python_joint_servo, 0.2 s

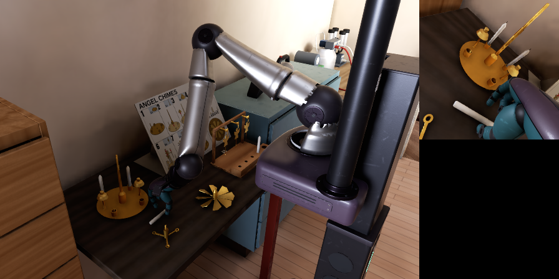R joints -8 69 34 115 48 -57 -38, 432 228 21, 0 -3 -100, 100 1 0, 23, tips 15 20 124, 15 72 126, 7 45 67, -10 41 60, -22 40 54. Torso joints 766. Base. Camera -196 796 740, 53 -69 -49, -79 -62 2
arm.servo_j([-0.135, 1.206, 0.600, 2.005, 0.836, -0.988, -0.666])
arm.gripper.move(0.023)
arm.move_thumb(0.015, 0.020, 0.124)
arm.move_index(0.015, 0.072, 0.126)
arm.move_middle(0.007, 0.045, 0.067)
arm.move_ring(-0.010, 0.041, 0.060)
arm.move_little(-0.022, 0.040, 0.054)
torso.move(0.766)
base.move(0.000, 0.000, 0.000)

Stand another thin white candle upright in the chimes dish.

arm.servo_j([0.161, 1.278, 0.639, 2.115, 0.346, -0.900, -0.397])
arm.gripper.move(0.021)
arm.move_thumb(0.015, 0.022, 0.124)
arm.move_middle(0.007, 0.043, 0.072)
arm.move_ring(-0.010, 0.040, 0.064)
arm.move_little(-0.021, 0.040, 0.057)
